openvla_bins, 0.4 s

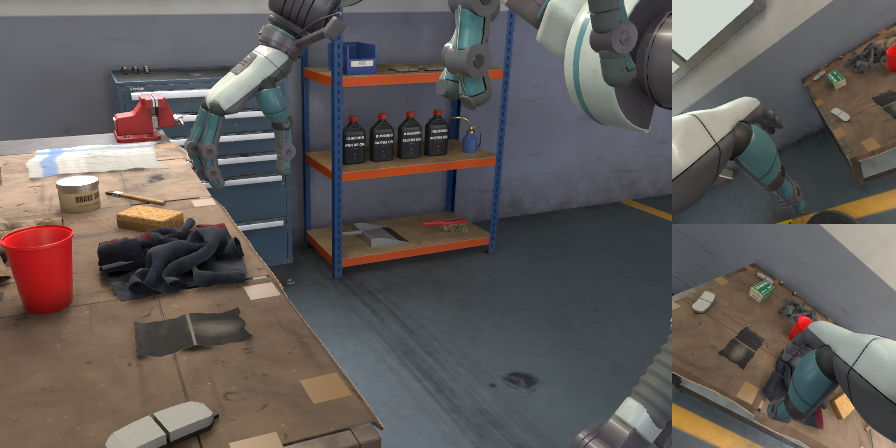R -123 -78 912, 8 93 36, -92 20 -33, 77, tips 21 10 153, 30 108 154, 6 107 154. L 144 -106 439, 0 94 33, 89 -15 43, 119, tips 22 14 152, 30 -130 154, 6 -130 154. Camera 1272, 0 -94 -33

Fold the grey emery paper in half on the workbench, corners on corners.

132 191 87 131 137 126 163 128 128 128 128 128 128 128 128 128 128 128 128 128 128 128 255 128 128 128 128 128 128 128 128 128
